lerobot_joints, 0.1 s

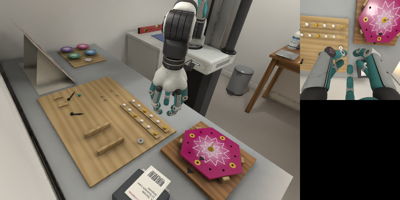R joints -32 39 70 0 71 -8, 613 342 1008, 0 0 -100, 77 64 0, 36, tips 0 -26 147, 25 -8 146, 15 21 147, -15 21 147, -24 -8 147. Torso joints 642. Base. Camera 975 635 1378, -56 -57 -60, -75 65 8
{"j1.pos": -31.6, "j2.pos": 39.2, "j3.pos": 70.1, "j4.pos": 0.2, "j5.pos": 70.8, "j6.pos": -8.2, "grip.pos": 23, "thumb_x.pos": 0.0, "thumb_y.pos": -26.3, "thumb_z.pos": 146.8, "index_x.pos": 24.8, "index_y.pos": -8.0, "index_z.pos": 146.5, "middle_x.pos": 14.6, "middle_y.pos": 21.0, "middle_z.pos": 146.7, "ring_x.pos": -15.1, "ring_y.pos": 20.9, "ring_z.pos": 146.6, "little_x.pos": -24.2, "little_y.pos": -8.1, "little_z.pos": 147.0, "t1.pos": 642.2, "forward.pos": 0.0, "left.pos": 0.0, "turn_left.pos": 0.0}

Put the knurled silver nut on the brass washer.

{"j1.pos": -29.3, "j2.pos": 40.3, "j3.pos": 68.8, "j4.pos": 0.1, "j5.pos": 71.1, "j6.pos": -19.1, "grip.pos": 23, "thumb_x.pos": 0.0, "thumb_y.pos": -26.5, "thumb_z.pos": 147.0, "index_x.pos": 25.2, "index_y.pos": -8.0, "index_z.pos": 146.5, "middle_x.pos": 14.6, "middle_y.pos": 21.3, "middle_z.pos": 146.9, "ring_x.pos": -14.8, "ring_y.pos": 20.9, "ring_z.pos": 146.9, "little_x.pos": -24.5, "little_y.pos": -8.3, "little_z.pos": 147.1, "t1.pos": 642.2, "forward.pos": -0.1, "left.pos": 0.1, "turn_left.pos": 0.0}
